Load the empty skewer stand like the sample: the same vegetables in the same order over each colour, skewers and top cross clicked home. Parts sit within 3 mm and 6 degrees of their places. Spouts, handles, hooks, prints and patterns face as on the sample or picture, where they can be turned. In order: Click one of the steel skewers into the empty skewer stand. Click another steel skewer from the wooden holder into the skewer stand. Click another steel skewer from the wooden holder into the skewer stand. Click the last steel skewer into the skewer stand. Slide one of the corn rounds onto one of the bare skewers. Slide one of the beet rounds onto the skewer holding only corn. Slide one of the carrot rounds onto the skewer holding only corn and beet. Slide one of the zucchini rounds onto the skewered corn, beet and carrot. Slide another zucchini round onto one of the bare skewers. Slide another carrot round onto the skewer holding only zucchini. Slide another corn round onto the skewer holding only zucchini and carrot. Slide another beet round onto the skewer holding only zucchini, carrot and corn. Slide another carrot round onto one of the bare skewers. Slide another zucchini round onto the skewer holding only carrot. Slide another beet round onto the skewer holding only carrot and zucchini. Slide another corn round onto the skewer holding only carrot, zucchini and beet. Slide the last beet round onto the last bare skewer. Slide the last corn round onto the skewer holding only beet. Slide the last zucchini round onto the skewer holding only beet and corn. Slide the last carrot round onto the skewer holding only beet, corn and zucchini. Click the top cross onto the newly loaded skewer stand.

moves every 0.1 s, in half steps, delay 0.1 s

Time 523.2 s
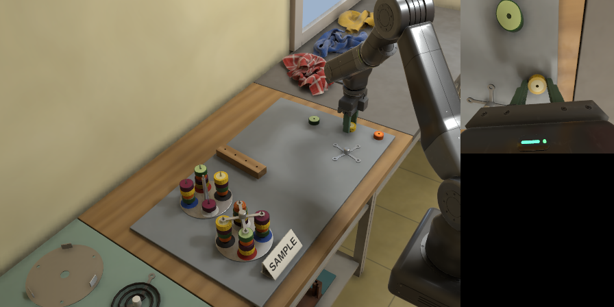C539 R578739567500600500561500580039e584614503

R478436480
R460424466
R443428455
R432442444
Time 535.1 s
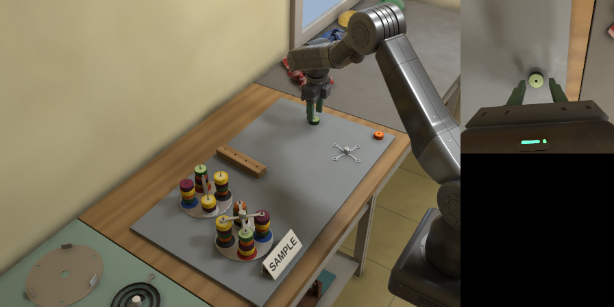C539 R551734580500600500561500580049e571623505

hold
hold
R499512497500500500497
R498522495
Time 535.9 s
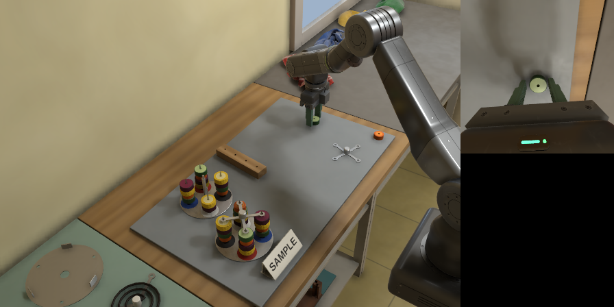C539 R550739579500600500561500580042e570625506

hold
R501498498502500501497
hold
R499498497500500500497
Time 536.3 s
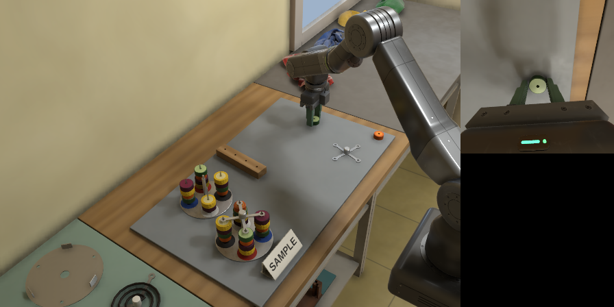C539 R550739579500600500561500580040e570625507

R499498497
R501498498500500500497
hold
hold
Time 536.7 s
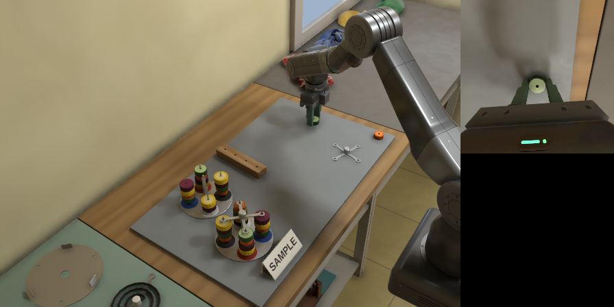C539 R550739579500600500561500580036e570626507

hold
R500480496
R495460491
R483436478
R469420461
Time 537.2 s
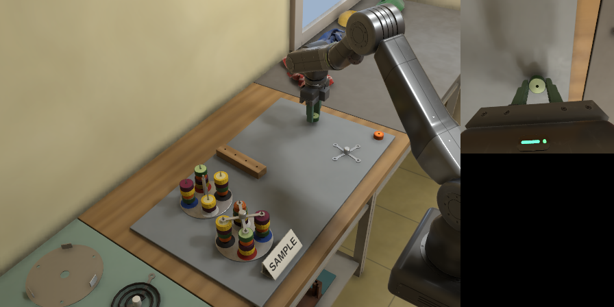C539 R549734578500600500561500580035e570623505

R454424444
R443438433
R437454426
R435462423
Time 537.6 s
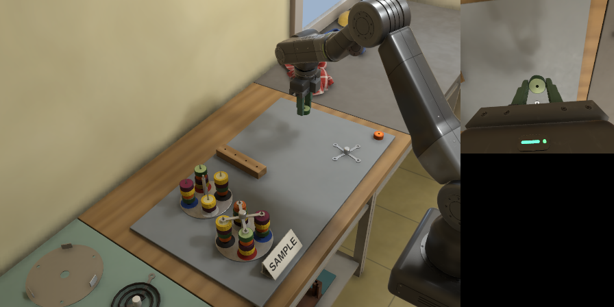C539 R538719566500600500561500580035e569612494

R433470420
R432474418
R432480418
R432482420
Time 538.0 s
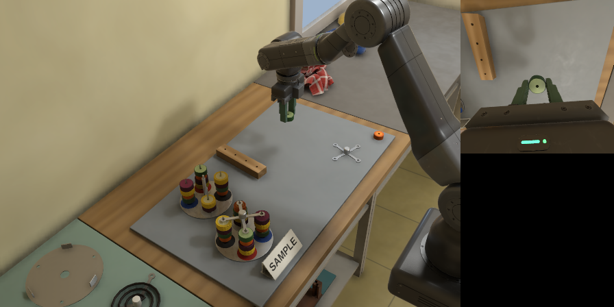C539 R523713548500600501561499579035e564605482

R432486420
R432488418
R432490418
R432492418
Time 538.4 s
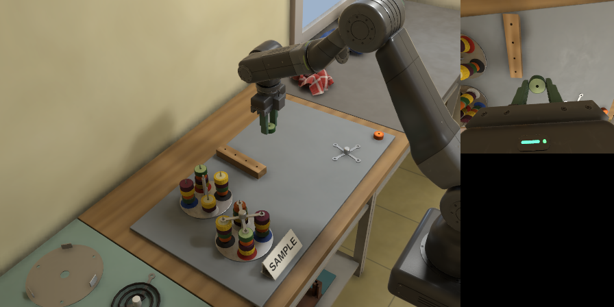C539 R508710531500600500561499579035e559602471

R432494418
R432494420
R432496420
R432498420
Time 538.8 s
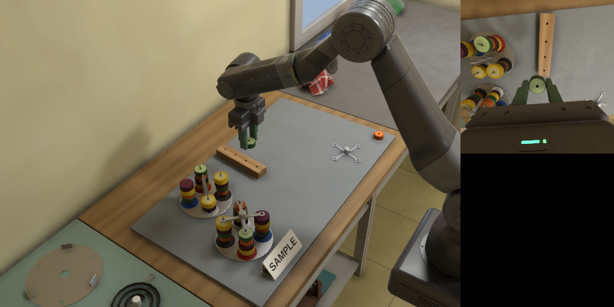C539 R493709513500600500561499579035e553601462

R432498420
R432500418
R433502420
R436504424
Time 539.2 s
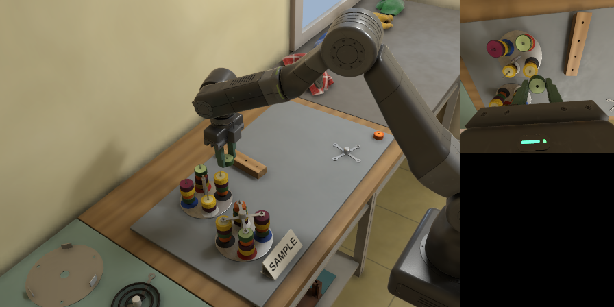C539 R477709495500600500561499579035e546603453

R445508434
R457512447
R474512468
R489512485
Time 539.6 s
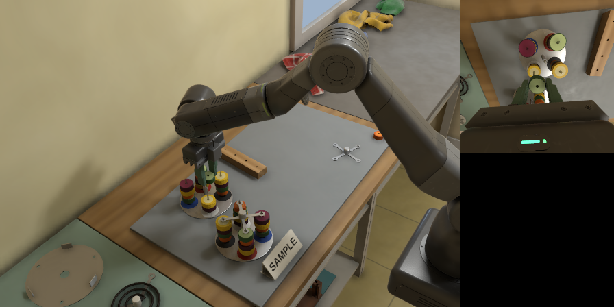C539 R466712482500600500561499580035e539607446

R498506495
hold
hold
hold
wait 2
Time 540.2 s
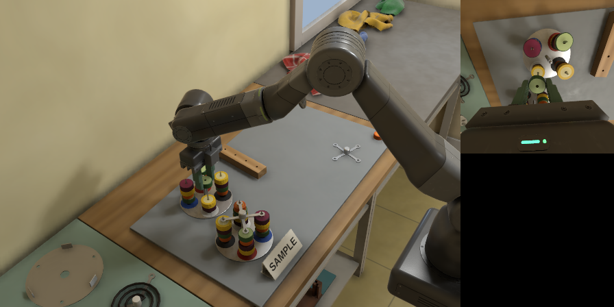C539 R465713481500600500561500580035e538609445

R506498502
hold
R504498502
hold
R502498501
R502500501
R502506501
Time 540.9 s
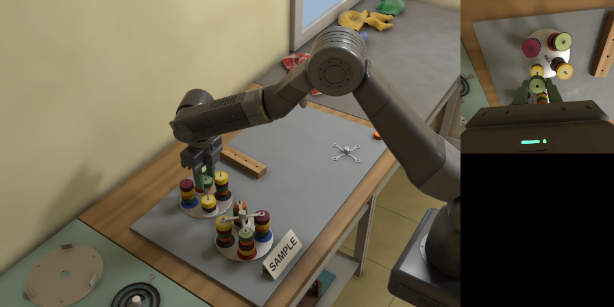C539 R465713481500600500561500580035e538608446

R502514501
R502524501
R503532499
R503542499
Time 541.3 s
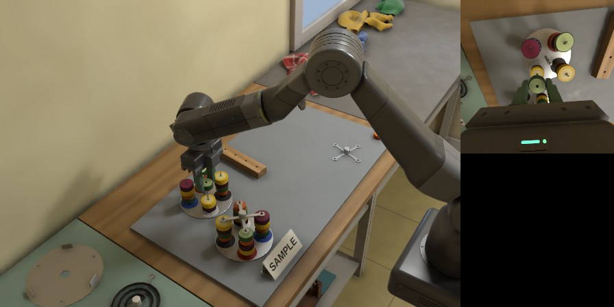C539 R465717481500600500561500580035e536610446

R503550499
R502544501
R502528501
R503512499
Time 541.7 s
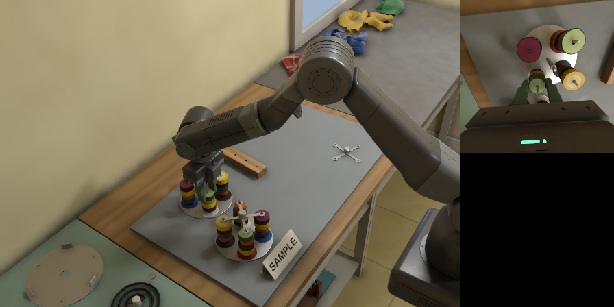C539 R465726481500600500561500580035e533614447

hold
hold
R503500499500500500510
hold
hold
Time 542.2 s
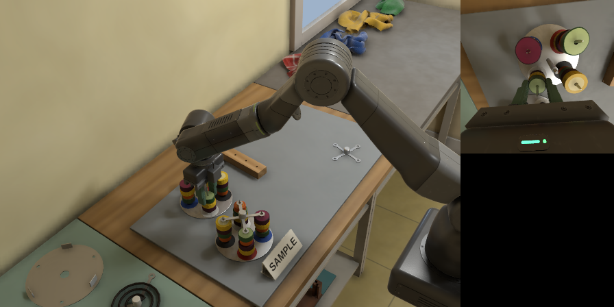C539 R465728481500600500561500580035e532615447

hold
hold
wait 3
R502480501
R506458502
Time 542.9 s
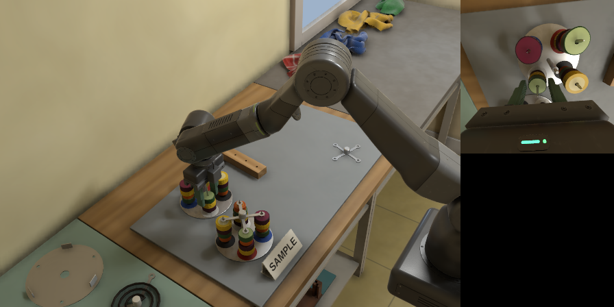C539 R465728481500600500561500580045e532615447

R518434510
R535422519
R563444535
R587476547500500500496
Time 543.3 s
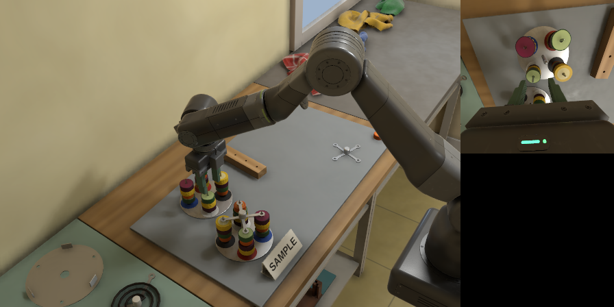C539 R469715483500600500561500580045e539608447

R595494552
R598498551
R598500551
R598500551
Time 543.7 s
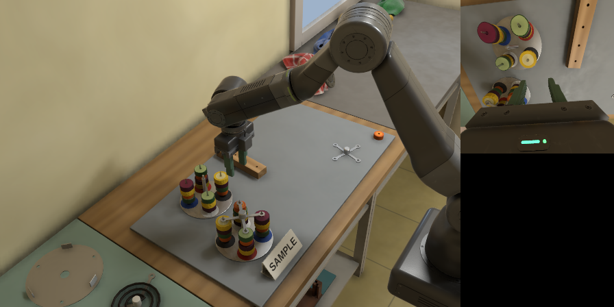C539 R488713494500600500561500580044e550599451

R597498553
R597498553
R598500551
R598502551
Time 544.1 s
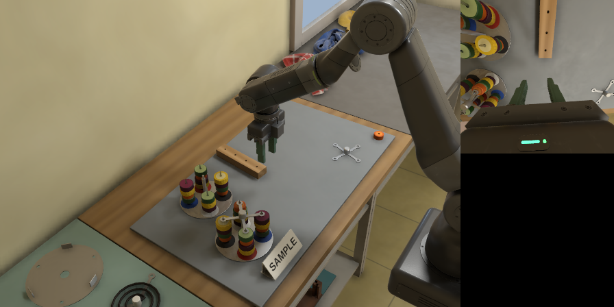C539 R509713506500600500561500580041e561594457

R596500551
R596502551
R596504551
R598504551
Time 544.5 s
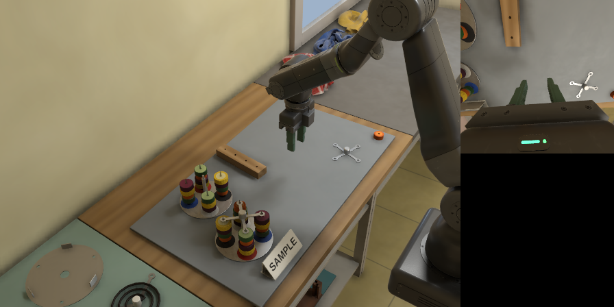C539 R531713517500600500561500580041e570591462

R595504552
R596506551
R596508551
R596510551
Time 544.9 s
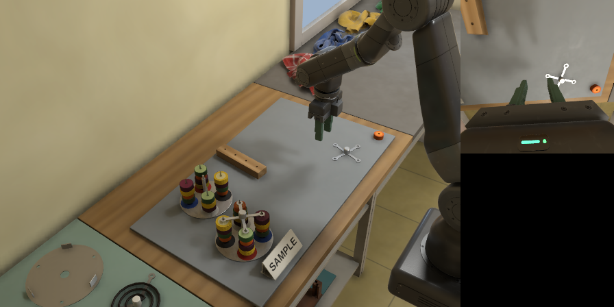C539 R552715529500600500561500580041e579590469

R596512551
R594514550
R594518550
R592524549
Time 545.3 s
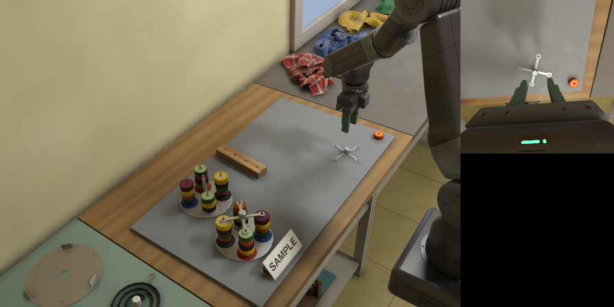C539 R573718540500600500561500580041e587592477

R589532548
R582538543
R565546531
R543548522
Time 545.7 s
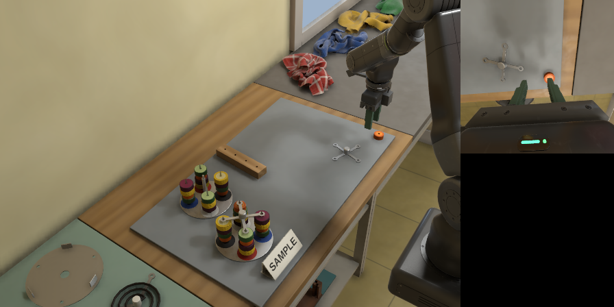C539 R592725551500600500561500580041e594598489

R522538509
R508524501
R501510498
hold
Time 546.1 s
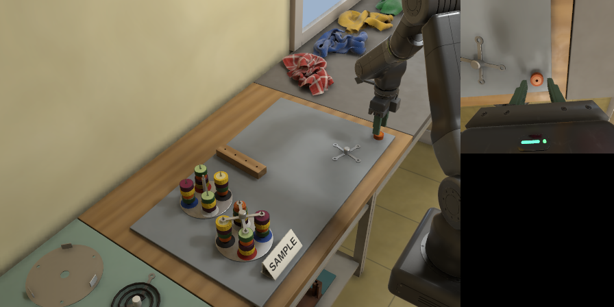C539 R598733554500600500561500580041e596603496

hold
hold
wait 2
R498498495
hold
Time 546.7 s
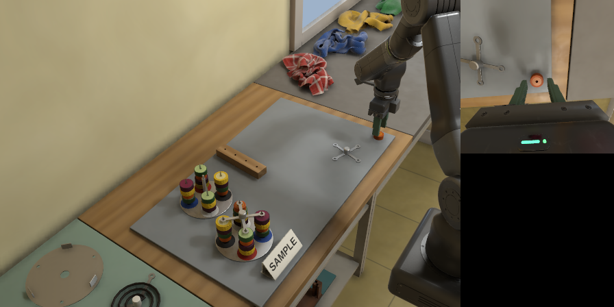C539 R598734554500600500561500580041e596603496

hold
hold
R500512496
R500524496
R500524496
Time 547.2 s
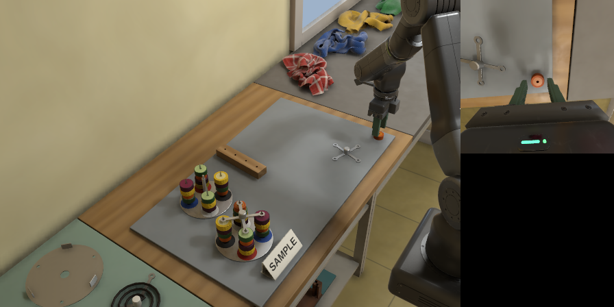C539 R598735554500600500561500580041e595603496

R501518498
R501510498
hold
hold
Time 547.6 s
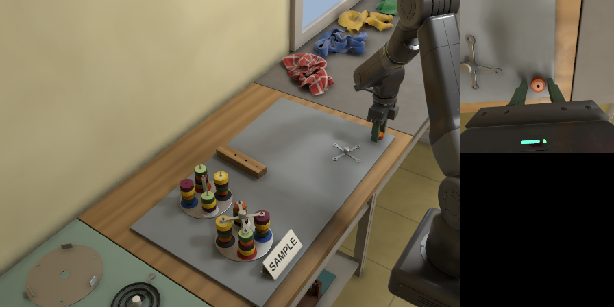C539 R598739554500600500561500580041e595606499

R499498497500500500481
hold
hold
hold
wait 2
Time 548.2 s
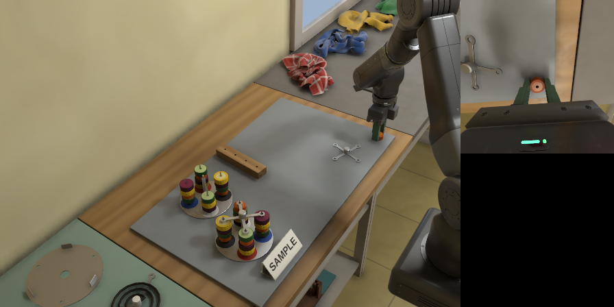C539 R598739554500600500561500580030e594606499

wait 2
R500482496500500500504
R496460494
R476438484
R455426473
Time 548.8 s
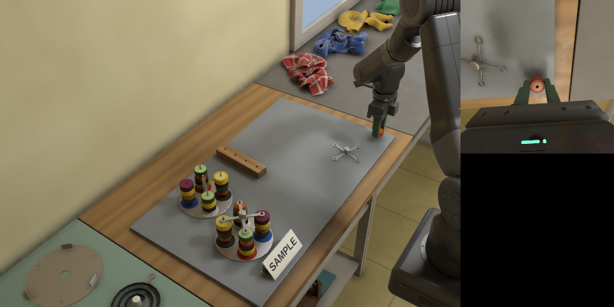C539 R597734553500600500561500579030e595603496

R437430463
R424442458
R418456453
R414464451
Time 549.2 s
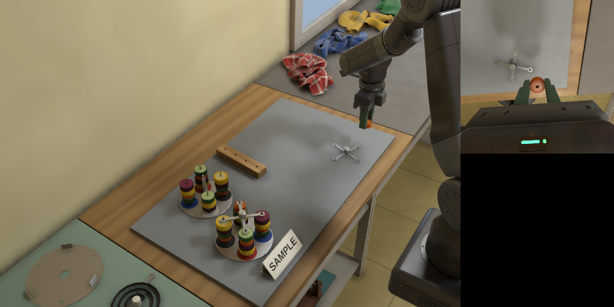C539 R582720545500600500561499580030e591595483

R410472450
R409476447
R411478448
R411482448
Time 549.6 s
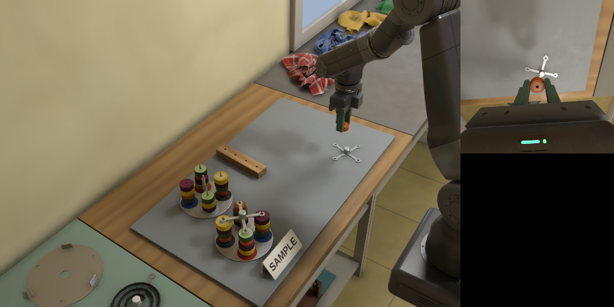C539 R562714534501600500561499579030e584591473

R409486449
R409486449
R409488447
R409490447
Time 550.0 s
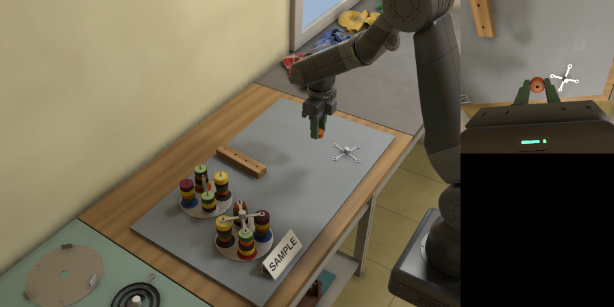C539 R542711523501600500561499579030e577590465

R409492449
R410494450
R411494448
R409496447
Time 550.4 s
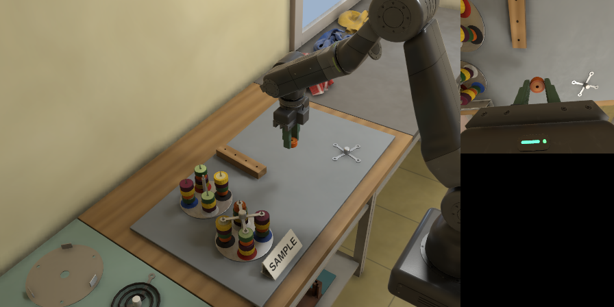C539 R522710512501600500561499580030e569591459

R409496449
R409498449
R409498447
R411498448
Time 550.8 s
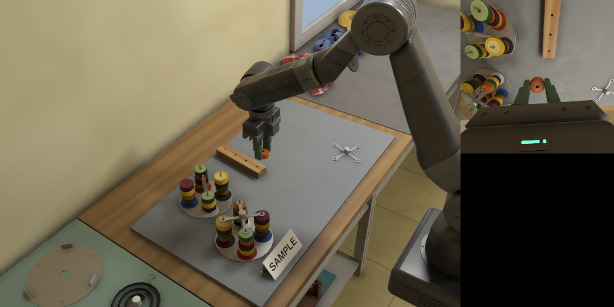C539 R501709501501600500561499580030e559594454

R410500450
R410502450
R410502450
R416504452
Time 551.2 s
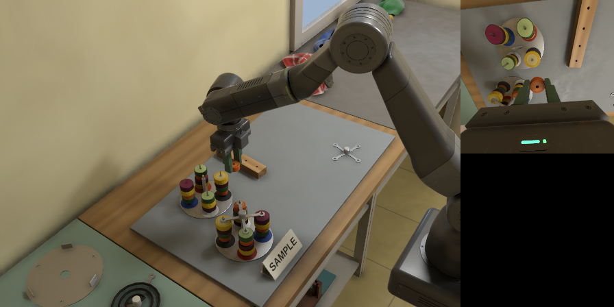C539 R481710490501600500561499579030e549600450

R428508459
R444510468
R465512481
R484512491
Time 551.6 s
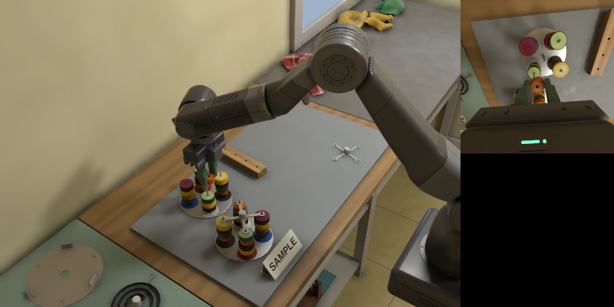C539 R466712482501600500561500580030e539607446

R497506497
hold
hold
hold
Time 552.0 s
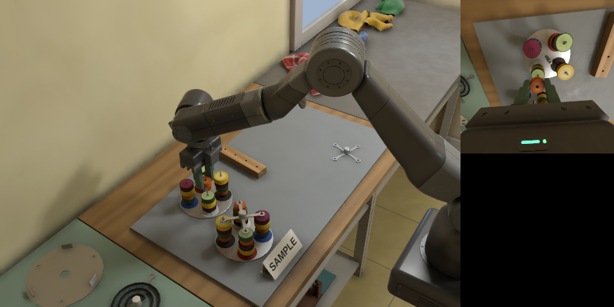C539 R465713481500600500561500580030e537609446

hold
hold
R504498502
hold
R504498502
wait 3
R502508501
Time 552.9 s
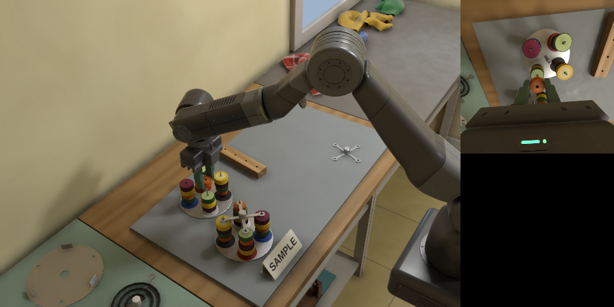C539 R465713481500600500561500580030e538609446

R502520501
R503532499
R503540499
R503538499
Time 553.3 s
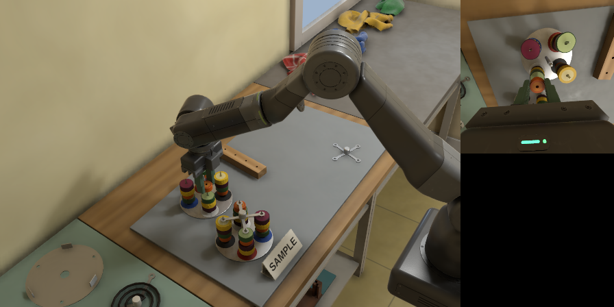C539 R465719481500600500561500580030e536610446

R503532499
R504520500
hold
hold
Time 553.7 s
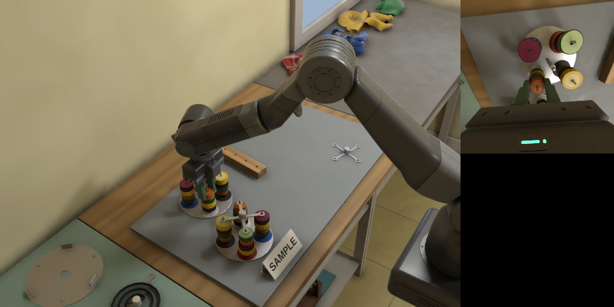C539 R465724481500600500561500580030e534613447

hold
R503502499500500500510
R503502499500500500508
hold
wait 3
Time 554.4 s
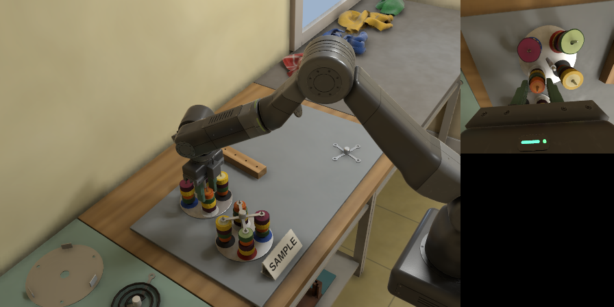C539 R465725481500600500561500580038e533613447

hold
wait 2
R502480501
R504460502
R517436507
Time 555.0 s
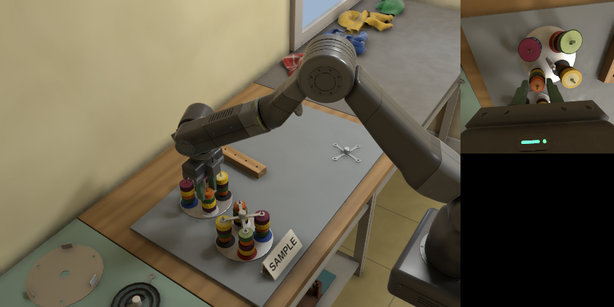C539 R465722481500600500561500580038e534613447

R534424516
R561442532500498500500
R583474545500494500492
R592492549500490500500
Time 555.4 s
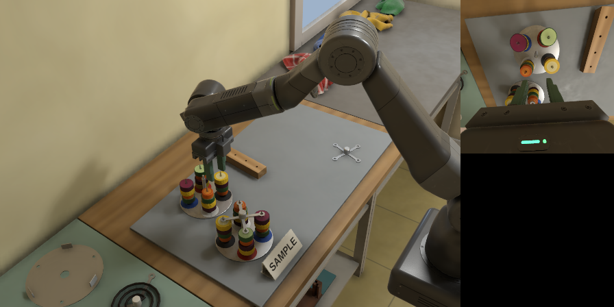C539 R475709486500600500560500580038e543604447

R595496548500486500500
R595498548500484500500
R594500550500484500500
R594500550501484498500
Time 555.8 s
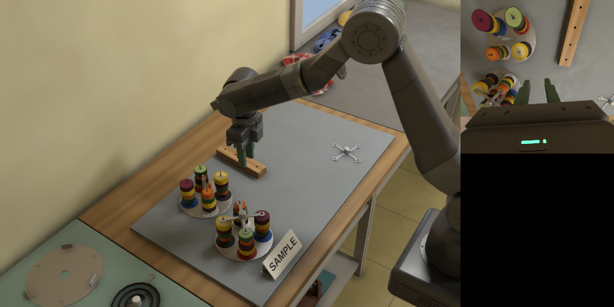C539 R495709497499600500551500586030e554596451

R593500547501484498500
R593500547500486500500
R595502548500486500500
R595504548501484498500
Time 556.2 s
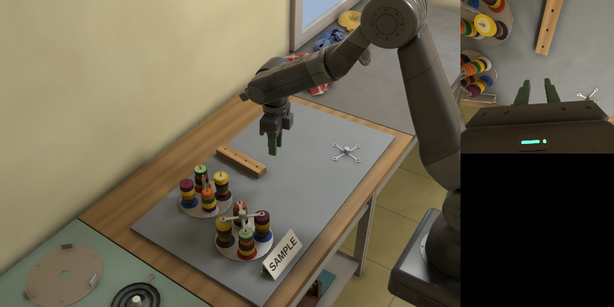C539 R515709508499600500540501591030e564592456

R593506547501484498500
R591510546500484500500
R591512546500484500500
R593514547503486499500
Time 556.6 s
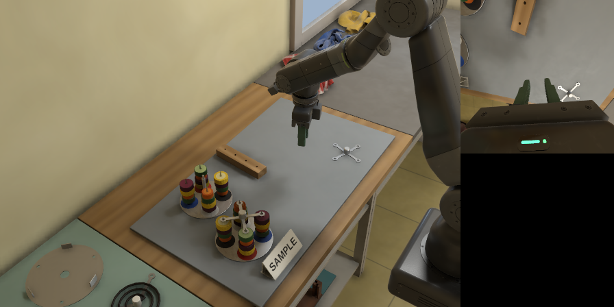C539 R536711519499600499529501596030e573590461

R591518546503486499500
R589524546501488498500
R587532545500490500500
R581542540
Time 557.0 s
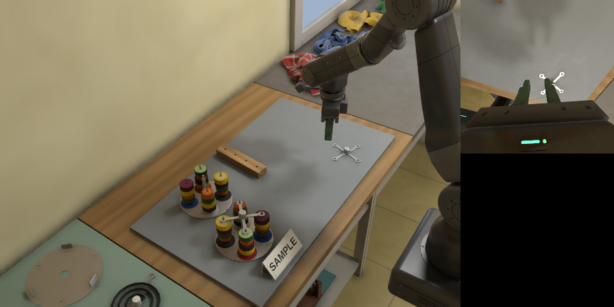C539 R555716529500600500519500598030e579590469

R572552534
R550556525
R529554514
R513540505
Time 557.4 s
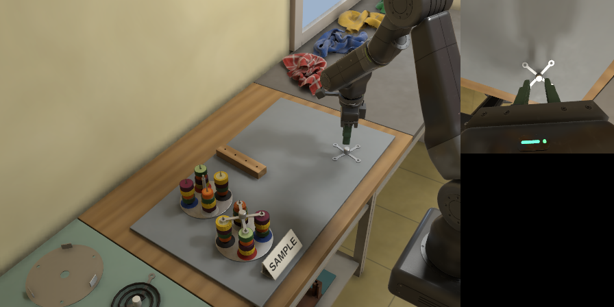C539 R569728536499600500517501598030e582595480

R504524500
R502510496
hold
hold
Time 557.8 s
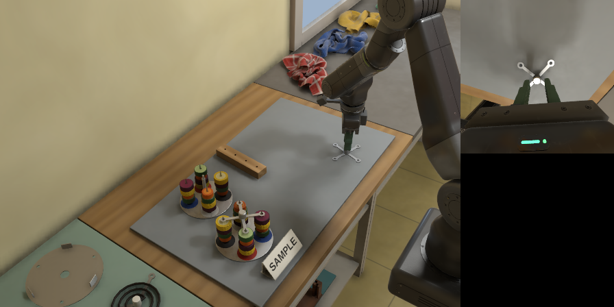C539 R570733537499600500518500598030e581599484

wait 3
R498498495
hold
R499498497
hold
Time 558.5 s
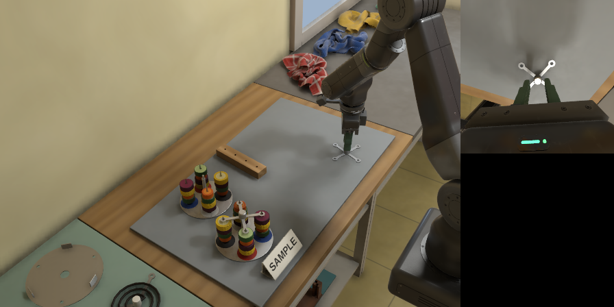C539 R569733536499600500518500598030e580598484

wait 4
R501512498
R503526499
R503528499
R501522498
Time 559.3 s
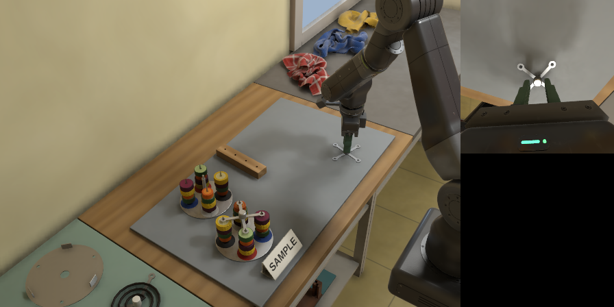C539 R570736537500600500518500598030e579600486

R502512496
hold
hold
R501498498500500500470
